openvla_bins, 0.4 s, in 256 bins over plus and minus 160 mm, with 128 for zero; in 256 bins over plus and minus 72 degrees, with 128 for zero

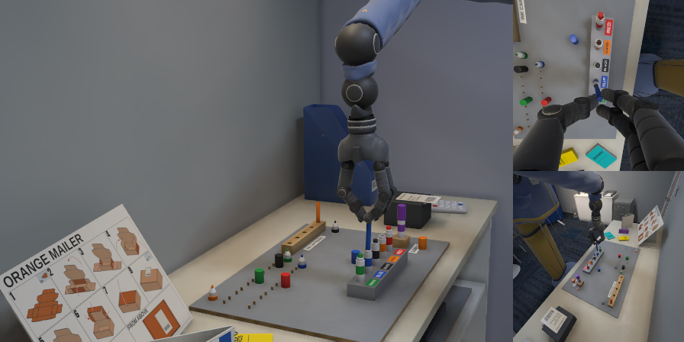R 240 90 1442, 9 97 21, 88 1 -47, 0, tips 0 -12 176, 15 13 179, -15 7 176. Base. Camera 603, -3 -97 -23

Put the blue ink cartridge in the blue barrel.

128 133 130 128 128 128 0 128 128 128 128 128 128 128 128 128 128 128 128
